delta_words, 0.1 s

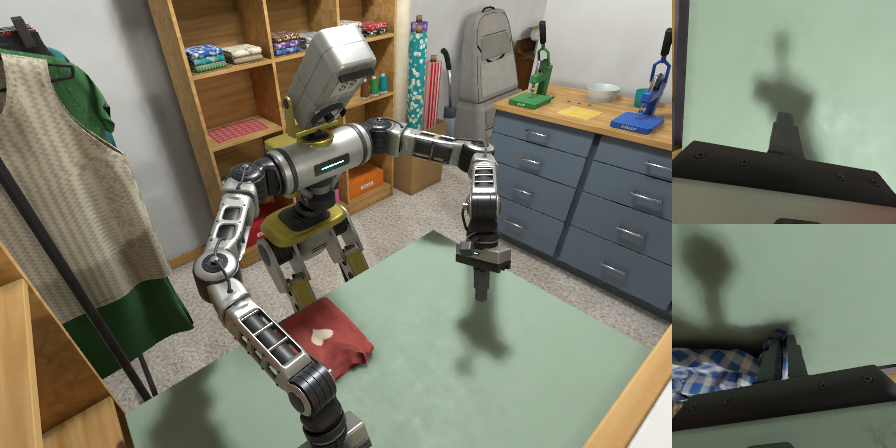R -24 727 252, 25 89 -38, 82 2 58, 10. L 292 651 616, -1 92 -39, -58 31 75, 0. Base. Camera 1523, -4 57 82, 100 7 0

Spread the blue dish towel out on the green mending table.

R right 1 down 3 away 1 close 1 L right 0
